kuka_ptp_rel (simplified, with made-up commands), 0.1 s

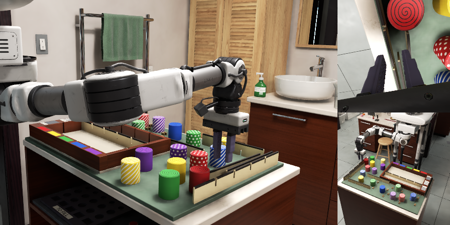R joints 88 99 -85 95 99 -94 7, 648 -338 105, 0 0 -100, -3 100 0, 26. Torso joints 622. Base. Camera -63 -834 405, 70 69 -22, 71 -71 3

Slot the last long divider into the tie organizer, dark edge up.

PTP_REL {A1 -0.03, A2 -0.41, A3 -0.22, A4 -0.45, A5 -0.20, A6 0.14, A7 0.01}
